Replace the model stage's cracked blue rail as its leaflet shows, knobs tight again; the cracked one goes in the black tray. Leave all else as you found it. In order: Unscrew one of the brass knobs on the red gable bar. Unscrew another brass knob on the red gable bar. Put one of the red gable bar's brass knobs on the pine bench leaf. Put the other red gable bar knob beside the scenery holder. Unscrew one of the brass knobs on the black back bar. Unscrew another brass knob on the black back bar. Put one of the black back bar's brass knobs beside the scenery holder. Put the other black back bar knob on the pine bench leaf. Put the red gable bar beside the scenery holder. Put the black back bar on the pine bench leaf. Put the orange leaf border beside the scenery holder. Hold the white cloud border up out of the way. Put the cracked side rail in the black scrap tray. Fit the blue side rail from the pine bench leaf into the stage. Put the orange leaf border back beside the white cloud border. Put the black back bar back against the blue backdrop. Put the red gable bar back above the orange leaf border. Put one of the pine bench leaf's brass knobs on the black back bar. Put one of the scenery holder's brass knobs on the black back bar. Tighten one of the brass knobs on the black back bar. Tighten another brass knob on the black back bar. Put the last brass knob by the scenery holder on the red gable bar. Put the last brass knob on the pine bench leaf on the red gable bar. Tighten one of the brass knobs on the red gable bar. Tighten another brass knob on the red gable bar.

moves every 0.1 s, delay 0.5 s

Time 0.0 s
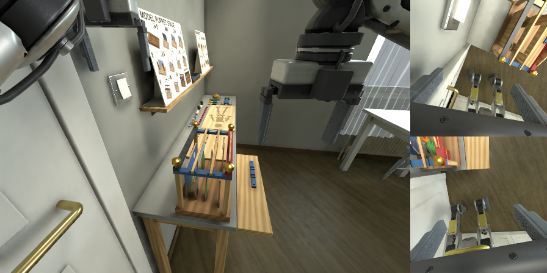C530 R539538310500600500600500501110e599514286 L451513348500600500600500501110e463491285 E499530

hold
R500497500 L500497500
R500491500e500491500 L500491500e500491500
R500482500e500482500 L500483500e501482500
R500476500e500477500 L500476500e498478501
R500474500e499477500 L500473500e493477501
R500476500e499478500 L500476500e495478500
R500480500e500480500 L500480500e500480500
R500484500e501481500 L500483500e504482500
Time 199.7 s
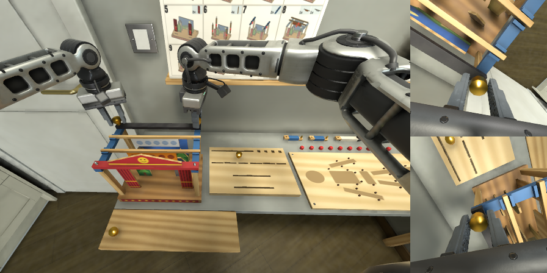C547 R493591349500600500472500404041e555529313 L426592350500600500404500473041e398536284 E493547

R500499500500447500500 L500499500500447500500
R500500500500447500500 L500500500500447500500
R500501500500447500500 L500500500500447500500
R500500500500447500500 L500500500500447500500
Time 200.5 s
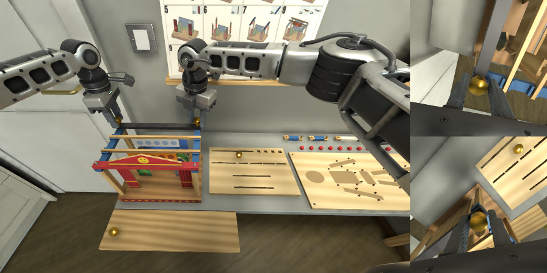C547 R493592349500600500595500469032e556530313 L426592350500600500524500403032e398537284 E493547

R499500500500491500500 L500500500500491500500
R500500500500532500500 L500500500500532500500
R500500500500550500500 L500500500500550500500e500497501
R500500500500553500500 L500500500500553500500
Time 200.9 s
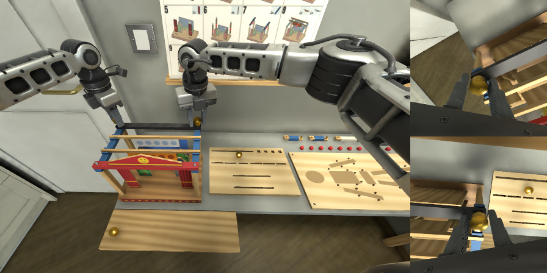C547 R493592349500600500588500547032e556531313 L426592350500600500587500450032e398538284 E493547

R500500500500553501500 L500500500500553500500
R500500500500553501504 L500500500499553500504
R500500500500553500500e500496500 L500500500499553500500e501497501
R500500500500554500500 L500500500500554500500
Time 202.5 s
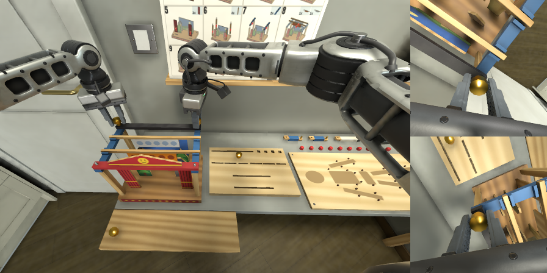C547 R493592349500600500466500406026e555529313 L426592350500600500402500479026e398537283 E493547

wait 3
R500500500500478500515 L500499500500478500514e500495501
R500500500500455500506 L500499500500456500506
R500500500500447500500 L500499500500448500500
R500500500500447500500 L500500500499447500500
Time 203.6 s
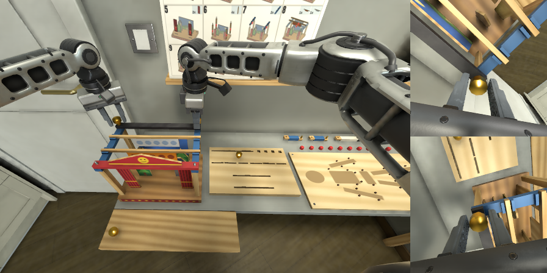C547 R493592349500600500515500401032e555530313 L426591350500600500423500436032e397536283 E493547

R500500500500447500500 L500500500500447500500
R500501500500447500500 L500500500500447500500
R500501500500447500500 L500500500500447500500e501498502
R500500500500447500500 L500501500500447500500
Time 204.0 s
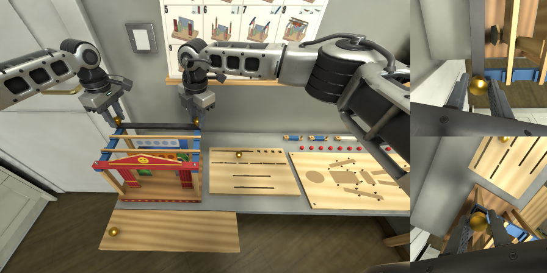C547 R493592349500600500582500442032e555530313 L426592350500600500493500400032e398537283 E493547

R500499500500447500500 L500500500500447500500
R500500500500454500487 L500500500500454500487
R500500500500491500500 L500500500500491500500
R500500500500532500500e500497501 L500500500500531500500
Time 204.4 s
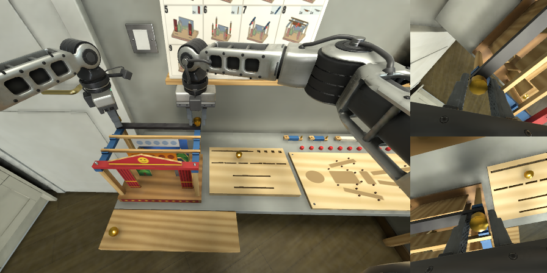C547 R493592349500600500598500519032e555531313 L426592350500600500567500426032e398537284 E493547

R500500500500550500500 L500500500500550500500
R500500500500553500500 L500500500499553500500
R500500500500553500504 L500500500499553500500e500495500
R500500500500553500500 L500500500500553500500
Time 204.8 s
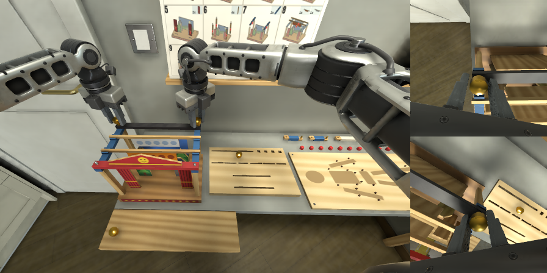C547 R493592349500600500575500566026e556531313 L426592350499600500595501470032e398538284 E493547

R500500500500553500500 L500500499500553500500
R500500500500554500500 L500500500500553500504
R500500500500554500500 L500500500499553500500
R500500500500553500500 L500500500499553500500e501496501
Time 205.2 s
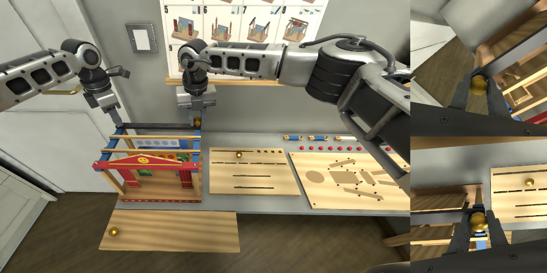C547 R493592349500600500600500494026e555530313 L426591350500600500547500412026e398537284 E493547

R500500500500553500500 L500500499500554500500
R500500500500553500500e499496500 L500500499500554500500
R500500500500553500500 L500500500499553500500
R500500500500546500514 L500500500499545500514
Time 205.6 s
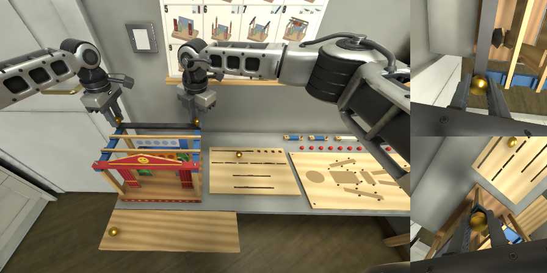C547 R493591349500600500564500423026e555530313 L426591350500600500469500405026e398537284 E493547

R500500500500508500506 L500500499500508500506
R500500500500468500500 L500500500500469500500
R500500499500450500500 L500500500500451500500
R500500500500447500500 L500500500500447500500e500498501
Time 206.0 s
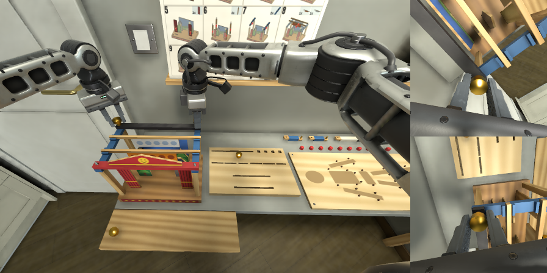C547 R493592349500600500489500401026e555530313 L426592350500600500410500457026e398536284 E493547

R500500500500447500500 L500500500500446500500
R500500500500447500500 L500499500500446500500
R500500500500447500500 L500500500500447500500
R501500500500447500500 L500500500500447500500
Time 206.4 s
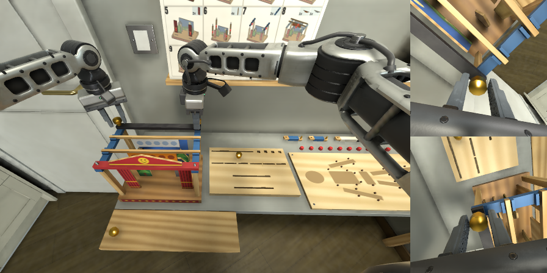C547 R493592349500600500515500401032e555530313 L426592350500600500423500436032e398537284 E493547

R501500500500447500500 L500500500500447500500e500499500
R500500500500447500500 L500500500500447500500
R500500500500447500500 L500500500500447500500
R500500500500447500500 L500500500500447500500
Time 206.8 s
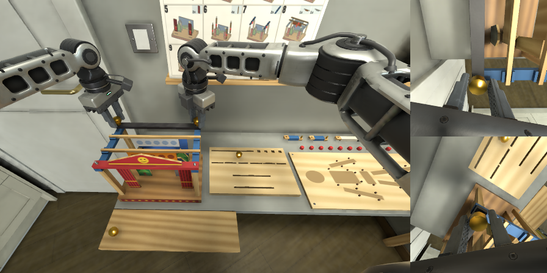C547 R493592349500600500582500442032e555530313 L426591350500600500494500400032e398536284 E493547

R500500500500447500500 L500500500500447500500
R500500500500454499487 L500501500500454500487e500499500
R500500500500492499500 L500500500500492500500
R499500500500532500500 L500499500500532500500
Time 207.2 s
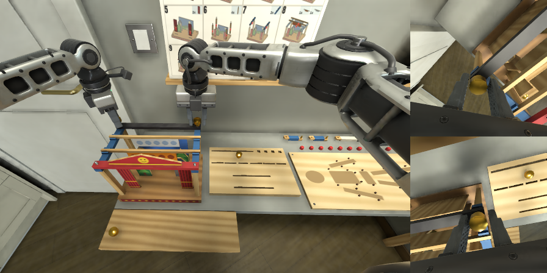C547 R493592349500600500600500509032e556531313 L426592350500600500560500420032e398537283 E493547

R500500500500550500500e501497500 L500500500500550500500
R500500500500553500500 L500499500500553500500
R500500500500553500504 L500500500500553500504
R500500500500553500500 L500500500499553500500
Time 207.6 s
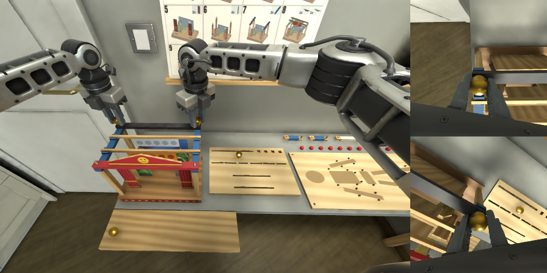C547 R493592349500600500576500565026e555531313 L426592350500600500595500470026e398537284 E493547

R500500500500553500500 L500499500499553500500e501497501
R500500500500553500500 L500499500500553500500
R500500500500553500500 L500500499500553500500
R500500500501553500500 L500500499500553500500e499496500
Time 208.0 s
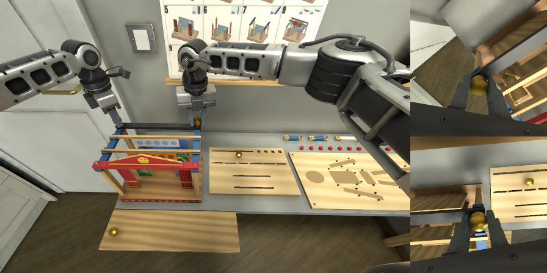C547 R493592349500600500600500493026e555530313 L426592350500600500547500412026e398537283 E493547

R500500500500553500500 L500499500499553500500
R501500500500553500500e500496500 L500499500499554500500
R500500500500553500500 L500499500500554500500
R500500500500550500500 L500500499500549500500
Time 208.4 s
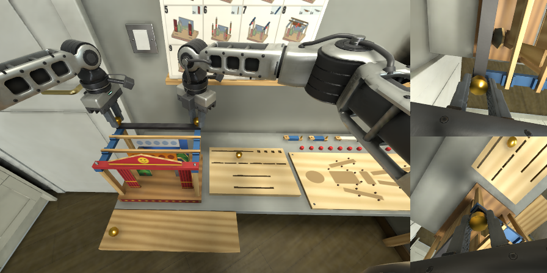C547 R493592349500600500564500424026e555530313 L426592350500600500469500405026e398537283 E493547

R500500500500531500500 L500499500500530500500
R500500500500511500500 L500499500500511500500
hold
hold
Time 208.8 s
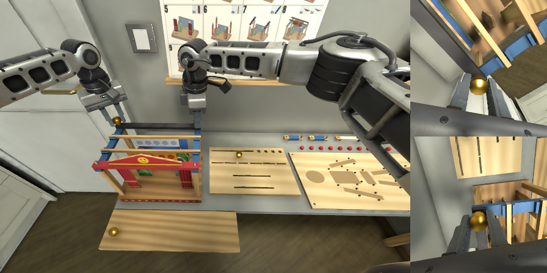C547 R493592349500600500490500401026e555529313 L426592350500600500409500457026e398536283 E493547

R500500500500477500514 L500499500500477500515
R500500500500455500506 L500499500500455500506
R500500500500448500500 L500500500499448500500e502499502
R500500500500447500500 L500501500499447500500
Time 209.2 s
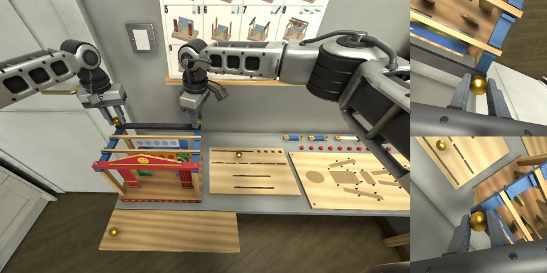C547 R493592349500600500462500407026e555529313 L426592350500600500401500484026e398536283 E493547

R500500500500447500500 L500500500500447500500
R500500499500447500500 L500500499500447500500
R500500499500447500500 L500500500500447500500e500500500
R500500500500447500500 L500501500500447501500
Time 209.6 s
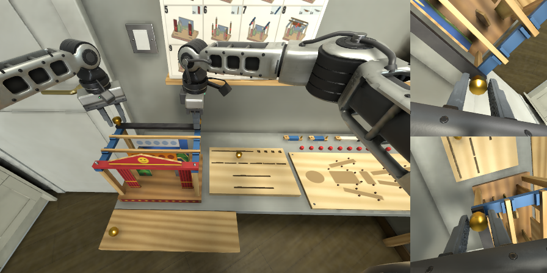C547 R493592349500600500515500401032e555530313 L426592350500600500423500436032e398536284 E493547

R501500501500447500500 L500500500500447501500
R500500500500447500500 L501500500500447500500e500500500
R500500500500447500500 L500500500500447500500
R500500500500446500500 L500500500500447500500
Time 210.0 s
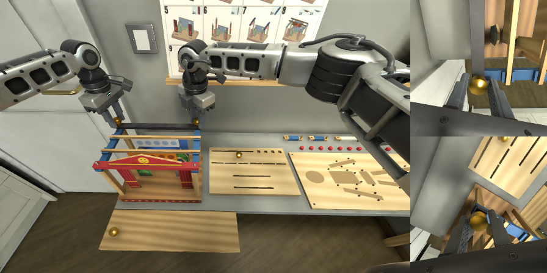C547 R493592349500600500582500442032e555530313 L426592350500600500494500400032e398537284 E493547

R500500500500447500500 L500500500500447500500
R500500500500455500487 L500500500500454500487
R500500500500492500500 L500500500500491500500e499497499
R500500500500531500500 L500500500500532500500
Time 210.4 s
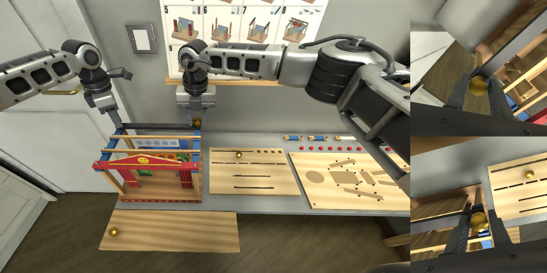C547 R493592349500600500598500519032e555531313 L426592350499600500568500426032e398537284 E493547

R500500500500549500500 L500500500500550500500
R500500500500553500500e499497501 L500500500500553500500
R500500500500554500500 L500500500500553499504
R500500500500554500504 L500500500500553499500
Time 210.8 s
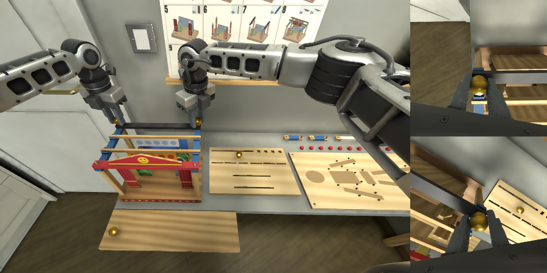C547 R493592349500600500576500565026e556531313 L426592350499600500595500470026e398537284 E493547

R500500500500553500500 L500500500500553500500
R500500500500553500500 L500500499500553500500e499496500
R500500500500553500500 L500500499499553500500
R500500500500553500500 L500500500499553500500
